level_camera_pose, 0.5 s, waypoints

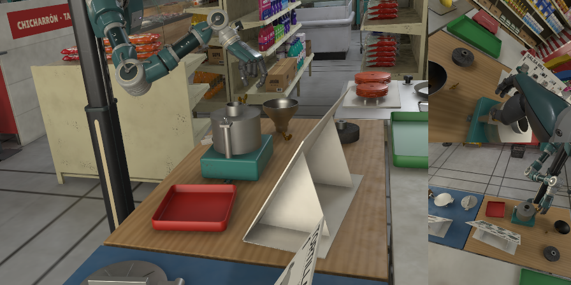R 93 346 1419, 0 100 1, 84 0 -54, 33, tips 15 23 124, 24 71 125, 6 71 125, -10 40 66, -21 39 60. Base. Camera 588, -3 36 93, 100 9 0
R523587605500600501584500446033t500500500i500500500m500500500r500500500l500500500 B500500500

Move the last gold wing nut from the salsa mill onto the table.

R514586601499600501584501445033m500499500
